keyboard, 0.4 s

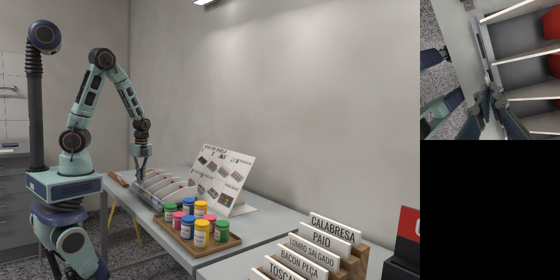R -333 420 1396, -1 100 0, 81 1 59, 4. Base. Camera 1382, 1 14 99, 100 -5 0

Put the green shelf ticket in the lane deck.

> d1 f13 s1 x4
